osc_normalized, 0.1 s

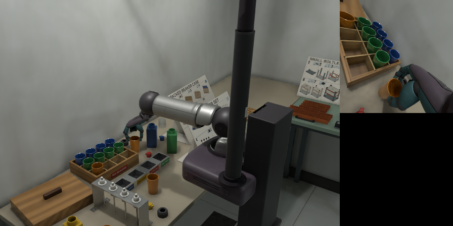R 705 -139 83, 0 0 -100, 84 55 0, 46, tips 15 15 124, 24 76 126, 6 76 125, -10 40 61, -21 40 56. Base. Camera -519 1003 1026, 59 -69 -43, -76 -65 0

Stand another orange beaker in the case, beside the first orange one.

[0.000, 0.000, 0.000, 0.000, 0.000, 0.000, 0.35, 0.000, 0.000, 0.000, 0.000, 0.000, 0.000, 0.000, 0.000, 0.000, 0.000, 0.000, -0.012, -0.003, -0.001, -0.010, 0.000, 0.000, 0.000]
